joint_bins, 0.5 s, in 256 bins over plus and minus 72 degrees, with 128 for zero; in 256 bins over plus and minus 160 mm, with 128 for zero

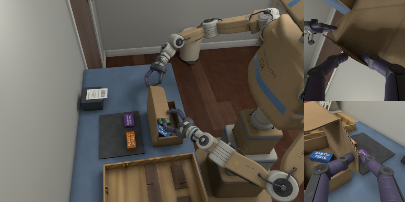R joints 63 31 -70 55 -27 30 140, 606 -129 170, 45 84 -31, 88 -47 0, 0, tips 0 -7 145, 0 8 146. L joints 42 42 -51 98 -23 -3 -7, 535 107 210, 59 -77 -26, 63 64 -44, 23, tips 0 21 146, 0 -19 146. Torso joints 609. Base. Camera 615 752 1041, -1 -66 -75, -100 3 0

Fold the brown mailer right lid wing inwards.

130 125 126 121 127 132 127 0 128 128 128 128 128 128 128 122 144 125 112 125 195 65 128 128 128 128 127 128 128 128 128 128
